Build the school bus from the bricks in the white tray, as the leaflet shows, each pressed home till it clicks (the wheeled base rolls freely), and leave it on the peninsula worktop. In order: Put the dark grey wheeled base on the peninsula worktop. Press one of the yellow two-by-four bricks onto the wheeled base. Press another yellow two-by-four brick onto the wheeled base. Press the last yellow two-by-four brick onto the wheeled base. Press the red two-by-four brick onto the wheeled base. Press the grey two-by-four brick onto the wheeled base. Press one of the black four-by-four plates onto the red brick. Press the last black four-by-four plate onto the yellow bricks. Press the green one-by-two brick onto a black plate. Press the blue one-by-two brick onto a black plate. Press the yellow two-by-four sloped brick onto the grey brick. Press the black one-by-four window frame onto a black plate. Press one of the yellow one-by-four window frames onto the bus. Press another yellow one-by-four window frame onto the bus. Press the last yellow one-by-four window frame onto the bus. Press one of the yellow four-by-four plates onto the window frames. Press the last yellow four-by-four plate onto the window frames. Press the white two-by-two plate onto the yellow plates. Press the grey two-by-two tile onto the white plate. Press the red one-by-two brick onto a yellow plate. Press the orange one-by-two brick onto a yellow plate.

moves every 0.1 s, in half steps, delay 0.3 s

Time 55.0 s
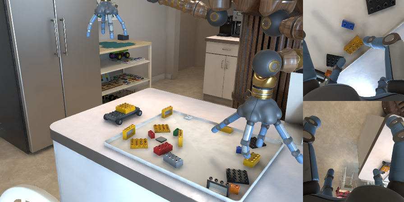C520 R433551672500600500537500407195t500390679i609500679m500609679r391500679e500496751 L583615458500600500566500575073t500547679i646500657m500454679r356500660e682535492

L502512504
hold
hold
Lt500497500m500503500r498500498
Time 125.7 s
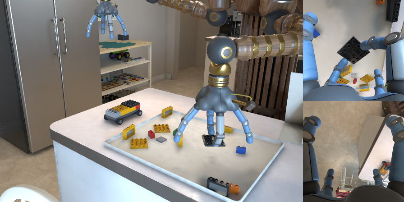C520 R433551672500600500537500407195t500390679i609500679m500609679r391500679e500497751 L547606457500600499501499400053t500536667i616500677m500464667r385500677e648528485

L428500582500478500500e426504507
L428500582501480503500e422500509
L428498582499480502500
L428498582500478500500
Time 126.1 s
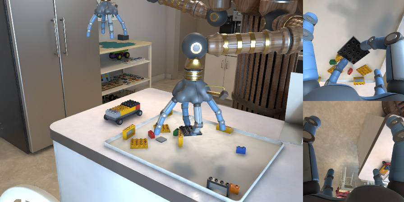C520 R433551672500600500537500407195t500390679i609500679m500609679r391500679e500496751 L532606473501600499516499401053t500536667i616500677m500464667r385500677e634528485

L428498582500478500500
L428500582500478500500e414506525
L428498582501478503500e412500529
L428498582499478502500e412500533
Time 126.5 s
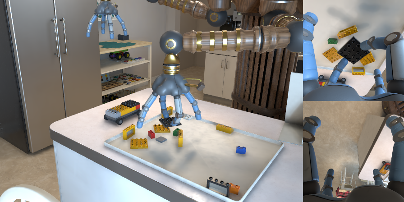C520 R433551672500600500537500407195t500390679i609500679m500609679r391500679e500496751 L514606493501600498535498406053t500536667i616500677m500464667r385500677e618528488

L429500580500478500500e410506539
L429498580500480500500e408508545
L429498580499480502500e409506548
L430502581499478502500e413504553
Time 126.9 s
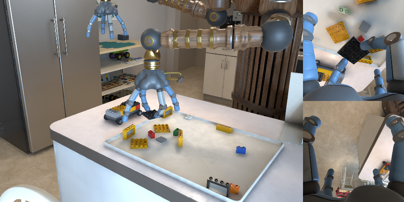C520 R433551672500600500537500407195t500390679i609500679m500609679r391500679e500496751 L499606508501600499549498413053t500536667i616500677m500464667r385500677e600528494

L430500581499478502500
L427494579499478502500
L435504575502480501500
L443508566502482501500e427508565
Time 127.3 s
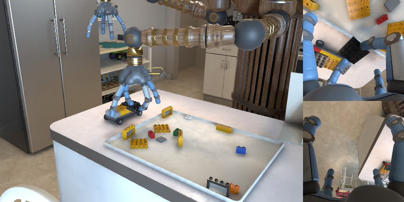C520 R433551672500600500537500407195t500390679i609500679m500609679r391500679e500497751 L483607526502600498563497422053t500536667i616500677m500464667r385500677e581529504

L462516544499488502500
L481522521
L497518505501498503500
L503506499
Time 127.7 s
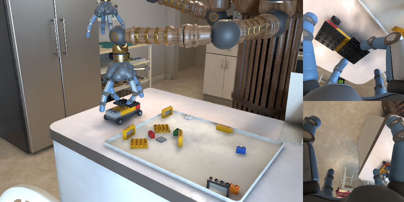C520 R433551672500600500537500407195t500390679i609500679m500609679r391500679e500496752 L466608545503600499576497435053t500536667i616500677m500464667r385500677e565530517

hold
hold
hold
hold
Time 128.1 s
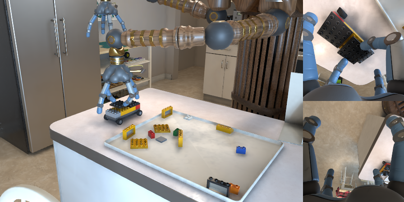C520 R433551672500600500537500407195t500390679i609500679m500609679r391500679e500496752 L463611548502600499578497437053t500536667i616500677m500464667r385500677e562532520

hold
L504498498m500505497
L505498496
hold
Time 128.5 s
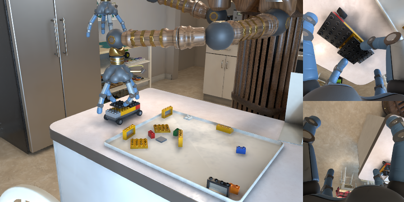C520 R433551672500600500537500407195t500390679i609500679m500609679r391500679e500496752 L463611548502600499578498437053t500536667i616500677m500464667r385500677e562532520

hold
hold
L506504502
L508512503
L506512502
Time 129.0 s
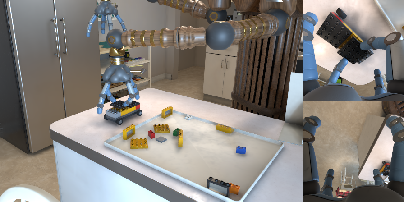C520 R433551672500600500537500407195t500390679i609500679m500609679r391500679e500496752 L463611547502600499578498437053t500536667i616500677m500464667r385500677e563532520

L503506499
hold
hold
L504498501
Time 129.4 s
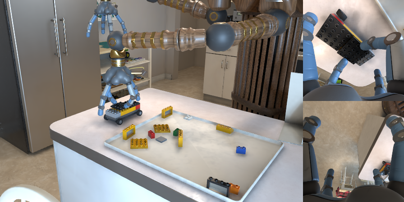C520 R433551672500600500537500407195t500390679i609500679m500609679r391500679e500496752 L464613548502600499578498437053t500536667i616500677m500464667r385500677e563534519

hold
L503500499
hold
L503500499
L504502501
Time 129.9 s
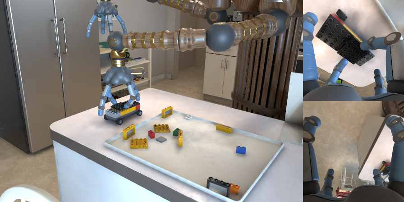C520 R433551672500600500537500407195t500390679i609500679m500609679r391500679e500496752 L464614548502600499578498437053t500536667i616500677m500464667r385500677e563534519

hold
hold
hold
hold
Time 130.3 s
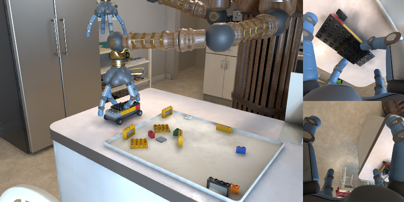C520 R433551672500600500537500407195t500390679i609500679m500609679r391500679e500496752 L464614548502600499578498437053t500536667i616500677m500464667r385500677e563534519

hold
L503502499t500490494i505500498m500513494r495500498
L503506499t500483489i506500497m500524487r493500497
L503504499t500477485i503500498m500531481r496500498
L503500499t500483489i499500500m500525486r501500500
